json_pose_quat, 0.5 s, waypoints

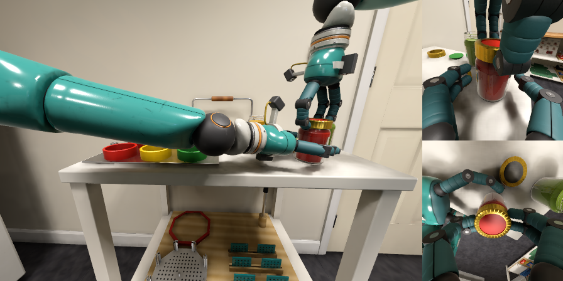R 403 -342 881, 0 1 -100, 24 -97 -1, 48, tips 0 -34 135, 12 30 131, -12 32 131. L 403 -337 841, 2 -99 -16, -100 -2 -1, 76, tips 0 47 145, 12 -45 147, -12 -46 147. Base. Camera 180 -29 927, 92 -31 -25, -32 -95 0
{"right": {"position": [0.403, -0.342, 0.881], "rotation": [0.003, -0.993, -0.121, -0.001], "gripper": 0.048, "thumb": [0.000, -0.034, 0.135], "index": [0.012, 0.030, 0.131], "middle": [-0.012, 0.032, 0.131]}, "left": {"position": [0.403, -0.337, 0.841], "rotation": [0.450, 0.542, -0.535, 0.466], "gripper": 0.076, "thumb": [0.000, 0.047, 0.145], "index": [0.012, -0.045, 0.147], "middle": [-0.012, -0.046, 0.147]}, "base": [0.000, 0.000, 0.000]}

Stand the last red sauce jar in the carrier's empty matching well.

{"right": {"position": [0.403, -0.342, 0.906], "gripper": 0.033, "thumb": [0.000, -0.007, 0.123], "index": [0.012, 0.013, 0.125], "middle": [-0.012, 0.011, 0.123]}, "left": {"position": [0.402, -0.338, 0.841], "gripper": 0.078, "thumb": [0.000, 0.049, 0.145], "index": [0.012, -0.047, 0.147], "middle": [-0.012, -0.047, 0.147]}}
